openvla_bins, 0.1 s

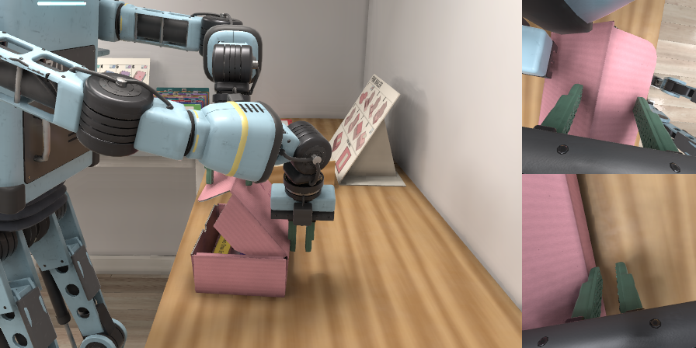R 74 131 978, 1 84 54, 100 3 -5, 18. L -58 8 958, -3 100 6, -100 -3 9, 62. Base. Camera 494, 1 -95 -31

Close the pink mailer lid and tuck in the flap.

128 128 128 128 128 128 42 129 135 130 128 130 122 141 128 128 128
